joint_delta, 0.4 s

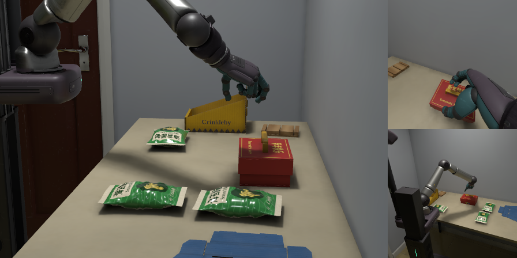R joints 25 49 -21 77 75 58 -65, 623 -232 203, 7 48 -87, 99 -11 1, 59, tips 15 10 124, 23 84 126, 6 84 125, -10 40 66, -22 39 59. Torso joints 725. Base. Camera 472 -1602 458, 2 97 -24, 100 -2 0

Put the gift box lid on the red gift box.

done
